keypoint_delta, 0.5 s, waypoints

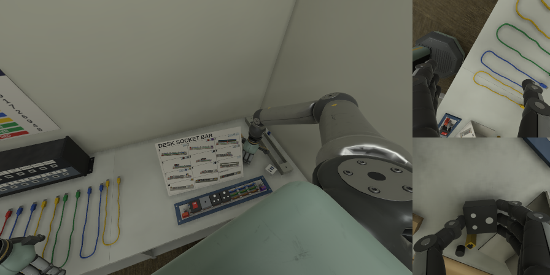R 247 798 522, 0 100 0, -53 0 -85, 43, tips 0 -31 144, 23 30 146, 0 30 146, -23 30 146. L -504 628 31, 1 100 0, -71 1 70, 126, tips 0 76 145, 23 -74 147, 0 -74 147, -23 -74 147. Base. Head -30 50. Camera 839, 0 77 64, 100 0 0

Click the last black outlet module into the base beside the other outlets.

R548441513511499469489500535t500526491i500485496m500487497r500485496 L500500500501500500501500500i500500500m500500500r500500500 B500500500
